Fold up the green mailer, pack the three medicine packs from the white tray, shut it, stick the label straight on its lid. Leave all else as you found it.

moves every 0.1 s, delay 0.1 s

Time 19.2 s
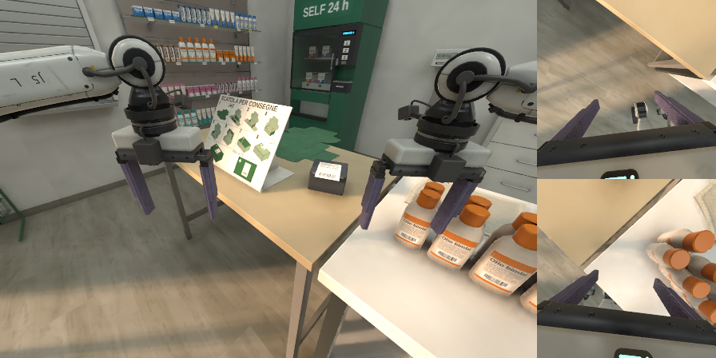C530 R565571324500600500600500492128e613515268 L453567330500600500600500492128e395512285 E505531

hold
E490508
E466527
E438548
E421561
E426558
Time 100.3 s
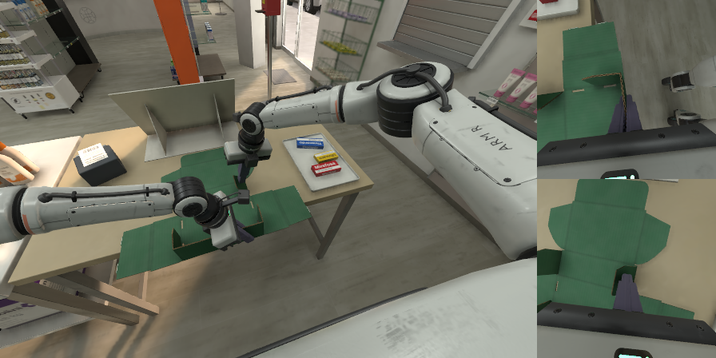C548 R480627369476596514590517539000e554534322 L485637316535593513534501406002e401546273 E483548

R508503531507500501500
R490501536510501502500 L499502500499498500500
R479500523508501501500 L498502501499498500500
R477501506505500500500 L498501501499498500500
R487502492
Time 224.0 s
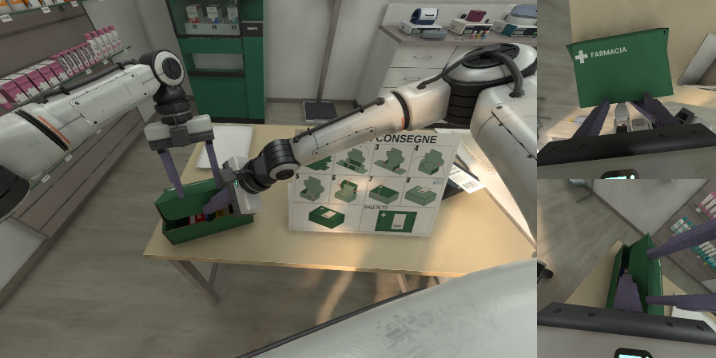C548 R458612323430572504470466589000e572530321 L456599328511594468595500531080e417539282 E483548

R501507498 L501510494
R501507498 L501510495500500500500
R501507498 L501509495501500500500
hold
hold
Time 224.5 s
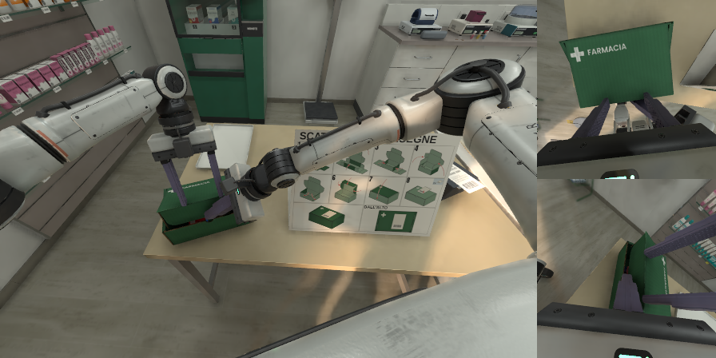C548 R458616322431572505471466589000e572534321 L457603326510595469595500531079e414542281 E483548

R500499500
hold
hold
hold
R509495499 L501505498503500501500
R519490497 L501510496505500502500
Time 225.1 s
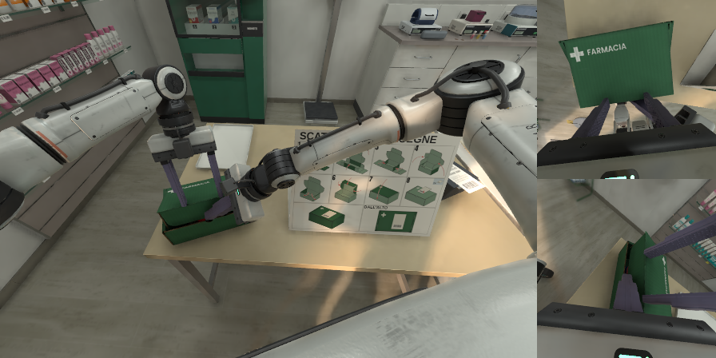C548 R460615321431572505471466589000e574533321 L457603326510595471595500531080e413542280 E483548

R523488496e521486494 L501512496506499503500
R524488497500501498510e520484493 L501512496506499502500
R529486506499504491509e511470493 L501513496508500502500
R535483516499506483517e503457492 L501516496509500503500
R537479520499507480500e499456490 L501517496509500503500
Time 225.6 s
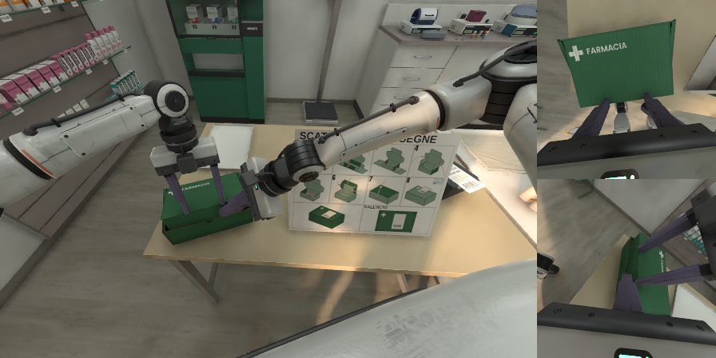C548 R475607324440580508472469591010e583520317 L458611323505599485595500532080e406545276 E483548

R538480520498508479515e499465490 L501518496508500503500
R539480520498508478500 L501515498507500502500
R537480519498507479522 L501513499506500502500
R531483516498506482500 L500511499505500502500
R523488513499505486500 L500508500504500501500
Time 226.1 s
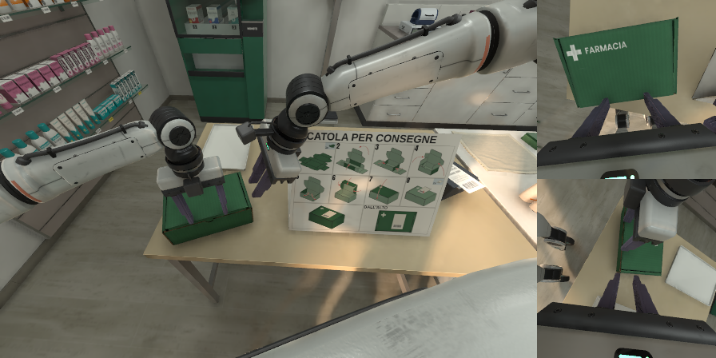C548 R495596335474596512476482595030e581505312 L458618322500600499595500532080e402548274 E483548

R512494507 L500505500
R504498502 L500502500
R501500500500500499500
hold
R502500500500500499503 L500499500
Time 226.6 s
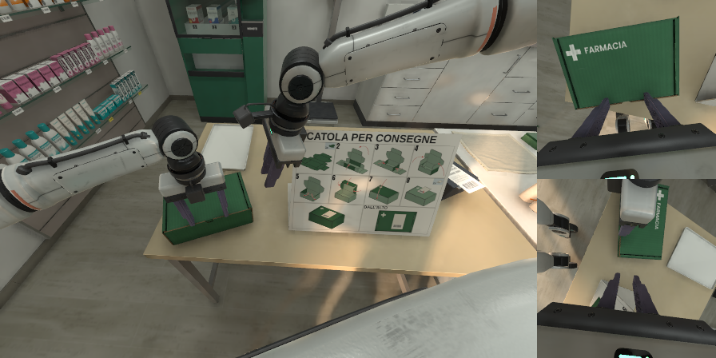C548 R498594336481597512477484596030e580504312 L458619322500600500595500532080e401549273 E483548

R516498497499499499500e511496494 L500489500
R532495493499499498505 L499477500500501500497e499486502
R548492489499498496500e541505484 L493475500501506500500e493484498
R561491486498497495504e553516479 L486480501501512499489
R566490486497497494500e554518473 L475487502501520499500
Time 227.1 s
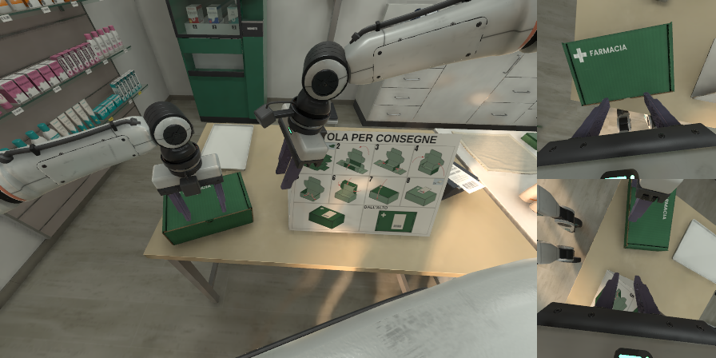C548 R518591332486599510473487595039e598506305 L455610322501600501597499523080e398543272 E483548

R566490486497497494503e551524469 L467492503502528499482
R566490485497497493500e547529467 L463494503503531499500
R567490485497497493503e542528463 L463495503503531499492
R568491485498498494500e539532458 L463495502502530499500
R567493484499498495500e535541455 L463495502502530499492
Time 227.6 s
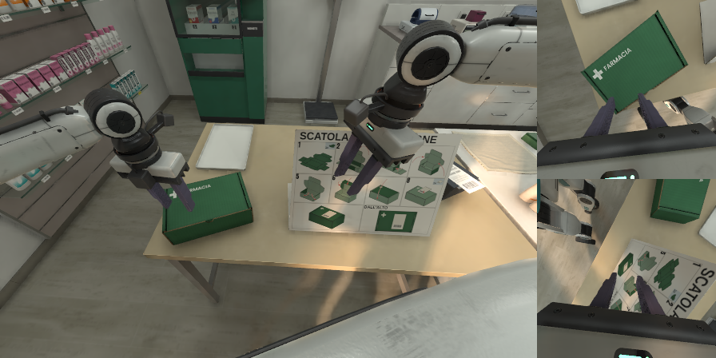C548 R555585324495600505467493594045e624522284 L435606324505600505594497467054e386541261 E483548

R567496484500498497500 L463495503503531499500
R567498484501499498500 L463495503503531499493
R566499483502499499500 L463495502503531499500
R566500482503500499500e506541445 L464495502503531499492
R567501482503500500500e502522444 L466496502502529499500
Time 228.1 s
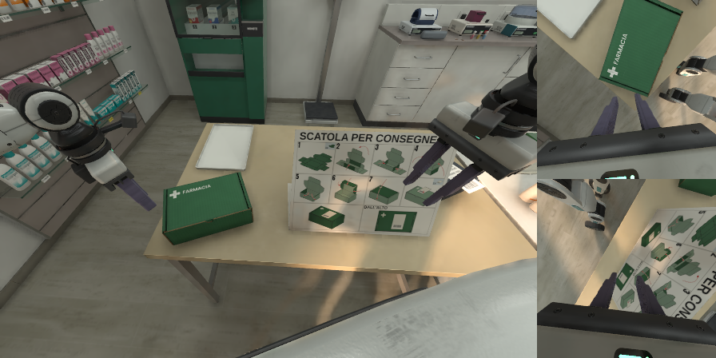C548 R587584316495600508465490593045e634550254 L417603325510599506565498424031e379541252 E483548

R568502484503500500500e500507444 L470496503502525499500
R567503491506500501500e498497445 L478496502502519500500
R565506499510500502503e495493449 L485498501502512500500
R564509510516500504500e491504458 L492499500501506500500
R562513520522500506506e489517472
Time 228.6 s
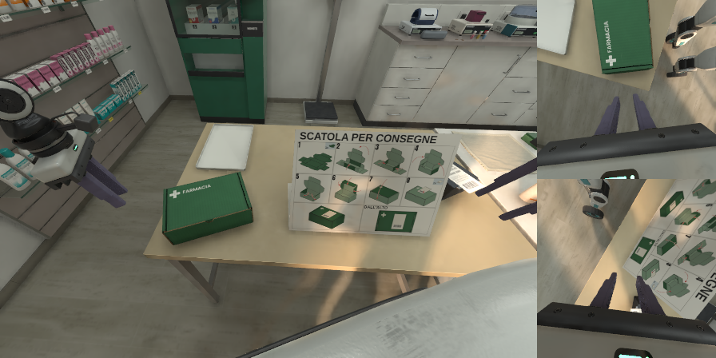C548 R626587312488596525466472590045e632552227 L404602326514599505532500405031e377540250 E483548

R561516527525500508500e489525485
R561517530526500508504e491527499 L501500501500500501500
R559517530526501508500e494526511
R555517530525501508500e497523522
R546521531521501507500e499519532
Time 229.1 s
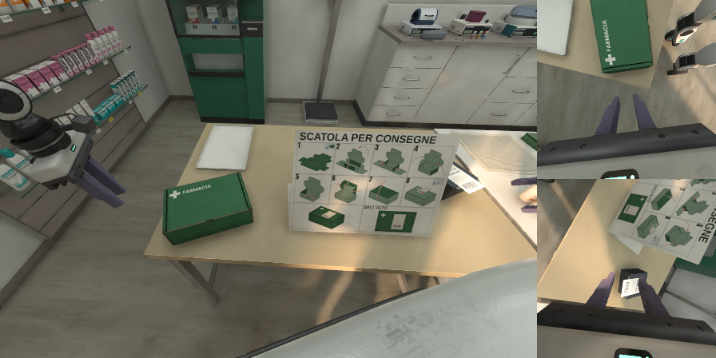C548 R657596328472571565474430566055e628565229 L404602326513599505532500405031e377540250 E483548

R536526532517501505500
R520526529511501502500
R504524524
R498515514501502499500
R500506505
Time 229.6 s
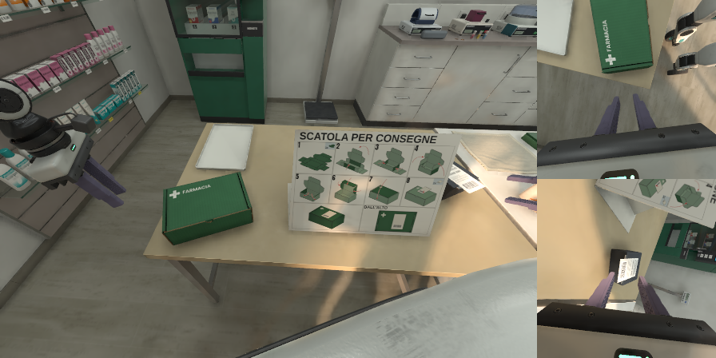C548 R666609341469557576479418553055e628570243 L404602326513599505532500405031e377540250 E483548

hold
hold
hold
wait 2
R501500500
hold
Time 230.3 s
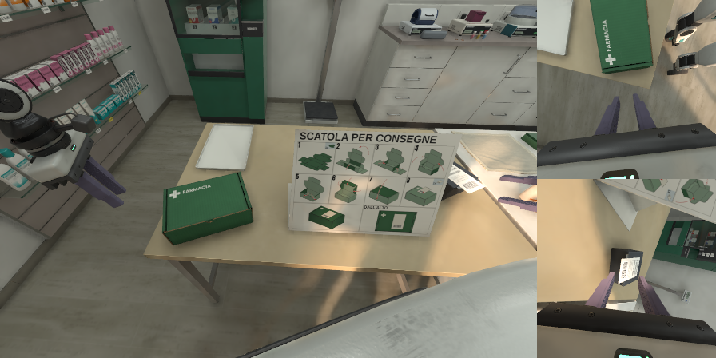C548 R666609341470557576479418553055e628571243 L404602326513599505532500405031e377540250 E483548

R500500500
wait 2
R497506511500499500500
R493512521
R492513523
R493513520
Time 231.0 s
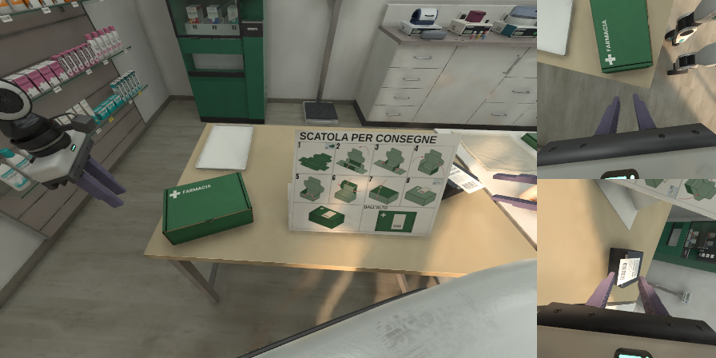C548 R664612347469557576479418553055e627571248 L404602326513599505532500405031e377540250 E483548

R494512517500500500500
R495511515
R497507509
hold
hold
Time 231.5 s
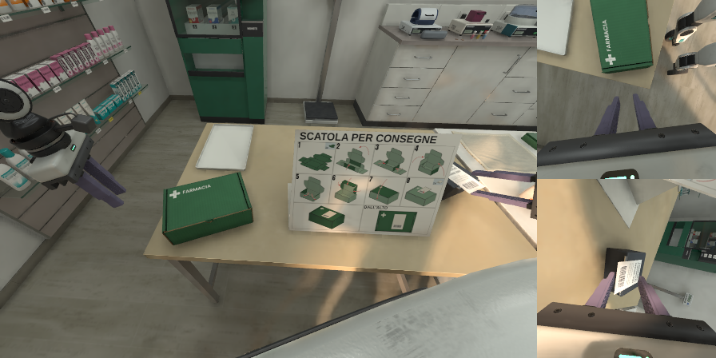C548 R661618354469557576479418553055e626572253 L404602326513599505532500405031e377540250 E483548

R500499500500500500460
R500500500500500500460
R500500500500500500460
hold
R500500500500500500462
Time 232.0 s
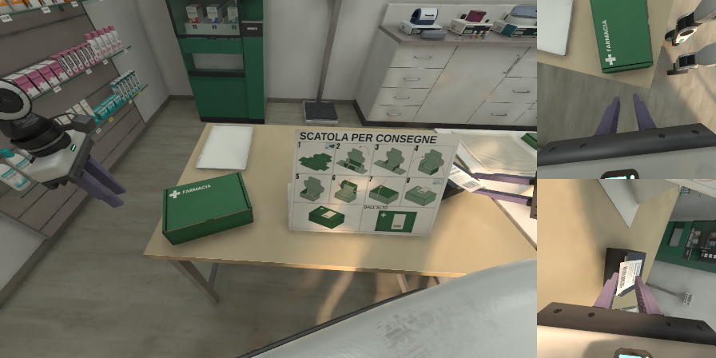C548 R662617354469557576479418553015e626572253 L404602326513599505532500405031e377540250 E483548

hold
hold
hold
hold
hold
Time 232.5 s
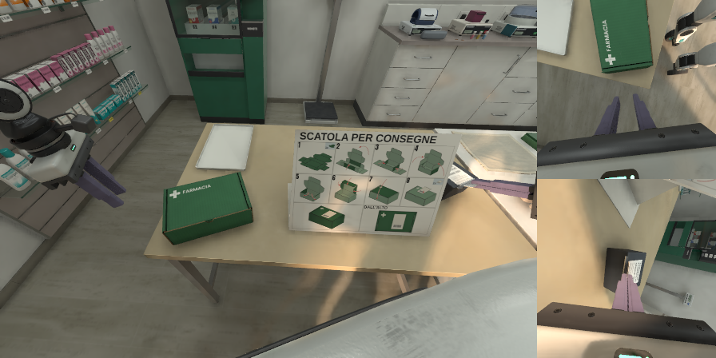C548 R662618354469558576479418553000e626572253 L404602326513599505532500405031e377540250 E483548

R500492499
R501484496
R502481493
R504479492
R505474488
